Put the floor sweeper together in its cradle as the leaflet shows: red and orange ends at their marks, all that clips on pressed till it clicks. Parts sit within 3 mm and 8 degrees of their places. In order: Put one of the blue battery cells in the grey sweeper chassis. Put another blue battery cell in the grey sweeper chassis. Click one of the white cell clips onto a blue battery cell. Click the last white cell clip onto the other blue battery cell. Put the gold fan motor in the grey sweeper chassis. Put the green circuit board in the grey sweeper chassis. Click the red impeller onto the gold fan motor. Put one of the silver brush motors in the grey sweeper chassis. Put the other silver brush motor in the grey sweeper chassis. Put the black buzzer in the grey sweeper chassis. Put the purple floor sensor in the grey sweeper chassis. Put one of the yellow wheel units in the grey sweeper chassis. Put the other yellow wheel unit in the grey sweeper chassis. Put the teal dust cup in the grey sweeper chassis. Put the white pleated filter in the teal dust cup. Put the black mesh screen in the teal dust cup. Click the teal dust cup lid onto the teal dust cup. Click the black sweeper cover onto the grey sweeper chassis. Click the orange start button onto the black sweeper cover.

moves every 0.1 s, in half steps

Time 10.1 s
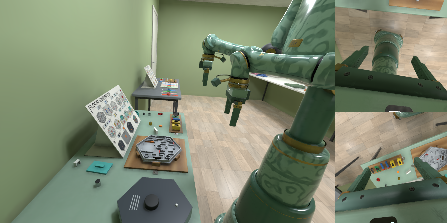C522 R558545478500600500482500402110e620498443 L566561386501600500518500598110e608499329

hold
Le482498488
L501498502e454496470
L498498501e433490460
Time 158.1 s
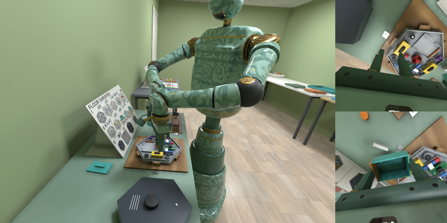C522 R489605452501600500583499444083e478532524 L498601387501600501466499594036e563527366

R518494426497530499500
R512496449498522501500
R507498471500512500500
R502498489500504500500
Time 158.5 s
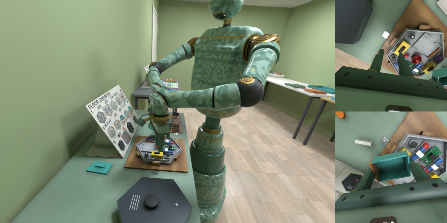C522 R492604442501600500574499433083e481533512 L498601387501600501466499594036e563527366

hold
hold
hold
B500502498
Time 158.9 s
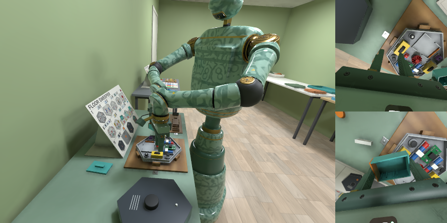C522 R491604442501600499574499433083e481533512 L498601387501600501466499594036e563527366

B501506493
L502500499 B502513485
B503521477
B505528469
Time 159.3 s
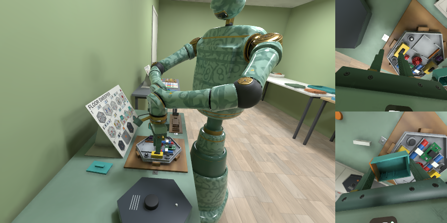C522 R491604441501600499571499430083e484533511 L495601386501600501470500595036e560527361

B506534462
B507540455
B508545449
B509549445
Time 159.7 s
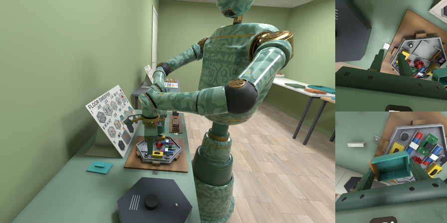C522 R492604436500600499560499420083e493533507 L487601381501600501484499599036e549527349

B510554440
B511558436
R501500497 B512560433
B512561432
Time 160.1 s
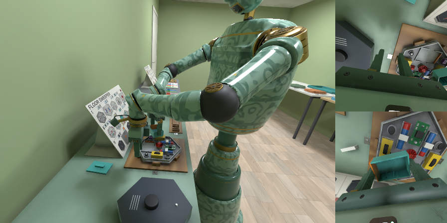C522 R491604430500600499543499410083e506533500 L476601376501600501504499600036e531527333

B512562431
B512561431
B512559433
B512558435
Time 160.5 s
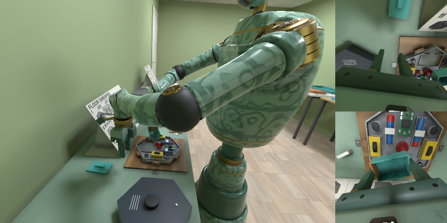C522 R488604424500600499524499403083e518533489 L463601375502600500524499597036e508527321

B511556438
B510552443
B508547448
B507541454
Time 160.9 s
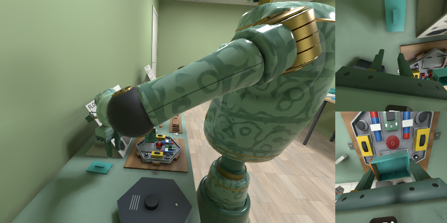C522 R485604419500600499507499400083e525533478 L452601375502600500540499592036e487527314

B507536460
B505530467
B504524474
B503516482
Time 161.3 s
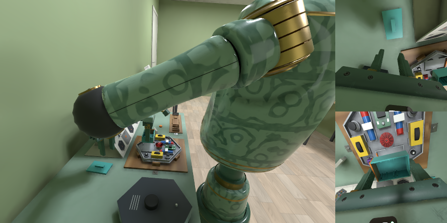C522 R483604416500600499498499400083e529533471 L445601376502600500549499587036e473527312

B501509489
hold
hold
hold
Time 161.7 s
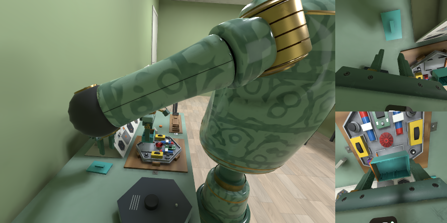C522 R483604417500600499496499400083e530533469 L445601376502600500550499587036e471527312

hold
R502516499502500499500
R502534499503500498500
R502544499
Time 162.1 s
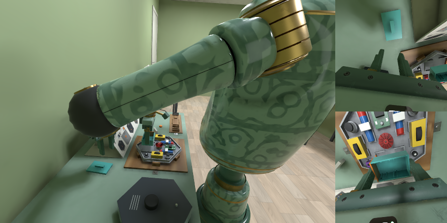C522 R483609416501600501496501400083e530534468 L445601376502600500550499587036e471527312

R502544499
R502534499
R501522502
R498510501
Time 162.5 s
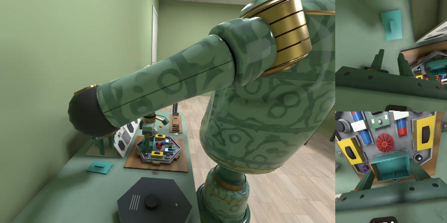C522 R483616416501600501496501400083e531538465 L445601376502600500550499587036e471527312

hold
R497500499
hold
R500506500
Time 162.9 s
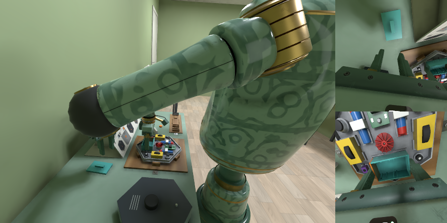C522 R483616416501600500496501400083e531538464 L445601376502600500550499587036e471527312

R503512501
hold
R502502499
hold
hold
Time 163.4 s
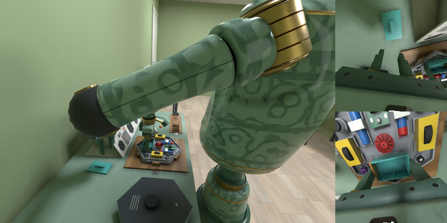C522 R483618416501600500496501400083e531539464 L445601376502600500550499587036e471527312

R500500500500500500510 L492512503500492500500
R500498500500500500505 L483526506500482500500
R500482500 L473542513500472500500
R501462502 L467554515500466500500
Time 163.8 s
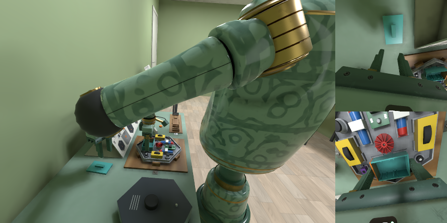C522 R483617416501600500496500400088e531539464 L441606378502600500539499592036e472530317

R502440503500502500500 L465556516501464502500
R503428515499510498500 L467550515499466503500
R506444549499532498500 L474538512499474503500
R509470587499556498500 L483526506501482502500
